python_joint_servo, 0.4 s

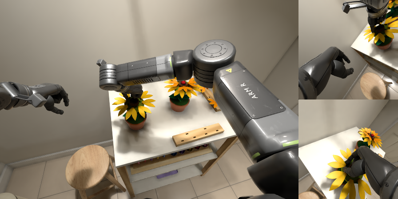R joints 94 9 -107 81 64 -92 144, 553 -46 987, 20 15 -97, 43 -90 -5, 5, tips 15 32 125, 15 61 126, 7 44 73, -10 41 65, -21 39 59. L joints 80 63 -76 118 66 -59 34, 476 204 1065, 9 -5 -99, -90 43 -10, 10, tips 15 -29 125, 15 -64 126, 7 -44 74, -10 -40 66, -22 -39 59. Torso joints 362. Base. Head -14 46. Camera 73 -18 1455, 67 -17 -72, -25 -97 0
right.servo_j([1.640, 0.162, -1.866, 1.415, 1.115, -1.605, 2.516])
right.gripper.move(0.005)
right.move_thumb(0.015, 0.032, 0.125)
right.move_index(0.015, 0.061, 0.126)
right.move_middle(0.007, 0.044, 0.073)
right.move_ring(-0.010, 0.041, 0.065)
right.move_little(-0.021, 0.039, 0.059)
left.servo_j([1.395, 1.091, -1.331, 2.055, 1.144, -1.027, 0.597])
left.gripper.move(0.010)
left.move_thumb(0.015, -0.029, 0.125)
left.move_index(0.015, -0.064, 0.126)
left.move_middle(0.007, -0.044, 0.074)
left.move_ring(-0.010, -0.040, 0.066)
left.move_little(-0.022, -0.039, 0.059)
torso.move(0.362)
base.move(0.000, 0.000, 0.000)
head.move(-0.250, 0.799)

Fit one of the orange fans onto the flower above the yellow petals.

right.servo_j([1.648, 0.163, -1.859, 1.419, 1.121, -1.614, 2.512])
right.gripper.move(0.006)
right.move_middle(0.007, 0.044, 0.074)
right.move_ring(-0.010, 0.041, 0.066)
left.gripper.move(0.009)
left.move_thumb(0.016, -0.030, 0.125)
left.move_index(0.015, -0.065, 0.126)
left.move_little(-0.021, -0.039, 0.059)
